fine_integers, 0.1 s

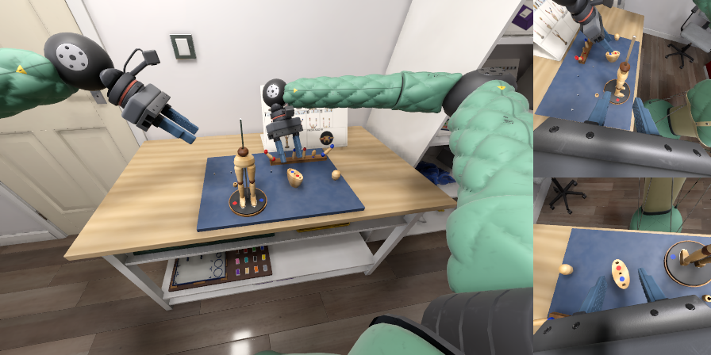R 620 -258 135, -56 -10 -82, -20 98 1, 55. L 582 30 282, -10 -71 -70, -99 14 0, 40. Camera 143 -25 486, 73 -22 -65, -29 -96 0
61953,-25777,13513,2571,-25253,643,5520,58192,3041,28178,16108,-18564,6751,3958

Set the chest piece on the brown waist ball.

61399,-26325,10998,3852,-25063,1161,5520,58122,3134,28205,16107,-18577,6758,3958
